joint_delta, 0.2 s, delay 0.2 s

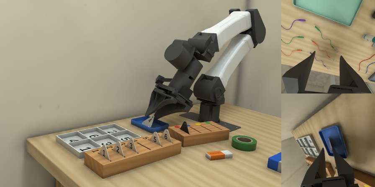R joints -1 -48 161 33 96 -80, 257 -366 39, 55 -12 -83, -80 20 -56, 25. L joints 1 25 73 82 90 4, 398 292 122, -1 1 -100, -6 100 1, 75. Camera 881 255 311, -66 -71 -23, -74 67 4

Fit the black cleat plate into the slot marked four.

R508550408611494528500
